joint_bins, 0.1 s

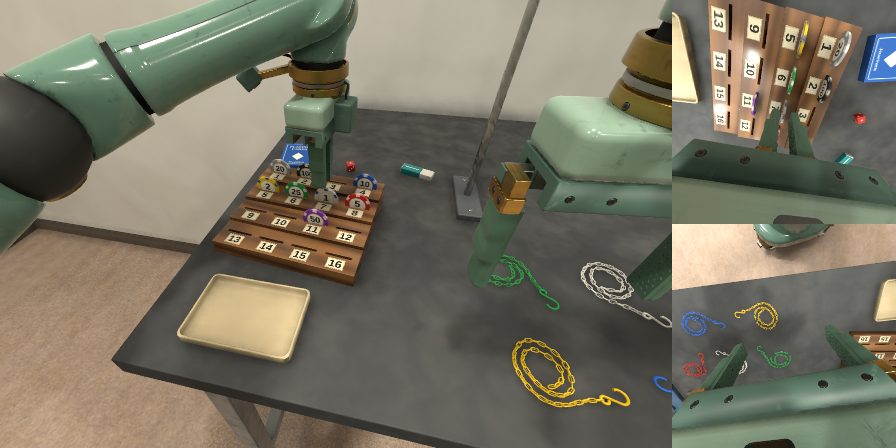R joints 145 41 -86 120 -100 122 -140, 452 -147 146, 0 0 -100, 0 100 0, 110. L joints 124 10 -80 62 140 -132 -2, 671 66 81, 0 1 -100, 98 -22 0, 14. Torso joints 73. Camera 290 8 325, 75 7 -66, 10 -100 0

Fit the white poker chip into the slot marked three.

128 128 128 128 128 128 128 255 128 127 128 128 127 129 128 33 128
